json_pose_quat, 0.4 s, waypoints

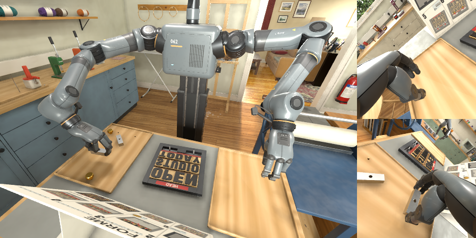R 583 -239 71, 0 0 -100, -9 100 0, 63, tips 16 6 124, 27 85 125, 6 85 124, -13 41 59. L 513 388 113, 0 0 -100, -100 1 0, 39, tips 16 -18 124, 26 -74 125, 6 -75 125, -13 -40 66. Base. Camera 945 201 538, -80 -23 -55, -29 96 2
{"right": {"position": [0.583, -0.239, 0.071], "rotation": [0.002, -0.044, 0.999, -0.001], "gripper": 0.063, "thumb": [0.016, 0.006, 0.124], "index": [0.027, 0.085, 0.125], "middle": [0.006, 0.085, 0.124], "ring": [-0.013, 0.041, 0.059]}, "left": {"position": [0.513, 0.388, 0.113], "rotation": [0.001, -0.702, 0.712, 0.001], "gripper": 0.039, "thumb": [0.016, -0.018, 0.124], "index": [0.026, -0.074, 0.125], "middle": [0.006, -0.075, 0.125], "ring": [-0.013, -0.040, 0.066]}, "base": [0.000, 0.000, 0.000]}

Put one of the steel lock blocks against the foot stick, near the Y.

{"right": {"position": [0.554, -0.167, 0.083], "rotation": [0.000, -0.044, 0.999, -0.001], "gripper": 0.048, "thumb": [0.019, 0.041, 0.118], "index": [0.026, 0.067, 0.123], "middle": [0.006, 0.067, 0.120], "ring": [-0.013, 0.042, 0.056]}, "left": {"thumb": [0.017, -0.019, 0.124], "middle": [0.006, -0.074, 0.125]}}
